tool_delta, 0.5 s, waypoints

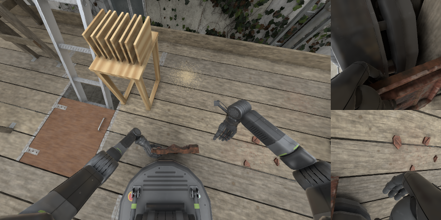R 297 647 82, -43 62 -65, 67 71 23, 51, tips 15 14 124, 21 80 125, 4 80 125, -12 81 122, -28 82 109. L -41 842 16, 86 50 6, -3 -7 100, 25, tips 16 -29 126, 22 -69 128, 3 -68 128, -13 -67 122, -28 -68 109. Base. Head 0 40. Camera 1008, 0 93 36, 100 0 0

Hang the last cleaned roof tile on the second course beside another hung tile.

R504505543536513554501t500500500i500500500m500501500r500500500l500500500 L500500500500500500485t499474492i500509498m501509497r501510497l500500500 E500500
